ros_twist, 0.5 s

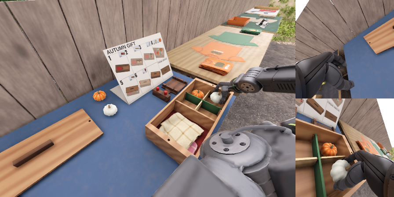R 230 -620 75, 3 -2 -100, 75 -66 3, 64, tips 13 3 105, 20 81 107, 5 79 106, -9 36 47, -18 35 43. L 281 457 192, 0 0 -100, -92 -40 0, 44, tips 13 -11 105, 17 -67 105, 3 -68 105, -11 -68 102, -24 -70 92. Base. Head -40 43. Camera 113 -54 487, 56 -47 -68, -64 -76 0

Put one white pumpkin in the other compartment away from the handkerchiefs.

right_twist: {linear: {x: 0.000, y: 0.000, z: -0.025}, angular: {x: 0.00, y: 0.00, z: 0.00}}
right_gripper: {position: 0.049}
right_thumb: {thumb_x: 0.000, thumb_y: 0.000, thumb_z: 0.000}
right_index: {index_x: 0.000, index_y: 0.000, index_z: 0.000}
right_middle: {middle_x: 0.000, middle_y: 0.000, middle_z: 0.000}
right_ring: {ring_x: 0.000, ring_y: 0.000, ring_z: 0.000}
right_little: {little_x: 0.000, little_y: 0.000, little_z: 0.000}
left_twist: {linear: {x: 0.000, y: 0.000, z: 0.000}, angular: {x: 0.00, y: 0.00, z: 0.00}}
left_gripper: {position: 0.045}
left_thumb: {thumb_x: 0.000, thumb_y: 0.000, thumb_z: 0.000}
left_index: {index_x: 0.000, index_y: 0.000, index_z: 0.000}
left_middle: {middle_x: 0.000, middle_y: 0.000, middle_z: 0.000}
left_ring: {ring_x: 0.000, ring_y: 0.000, ring_z: 0.000}
left_little: {little_x: 0.000, little_y: 0.000, little_z: 0.000}
cmd_vel: {linear: {x: 0.000, y: 0.000}, angular: {z: 0.000}}
head: {pan: 0.00, tilt: 0.00}
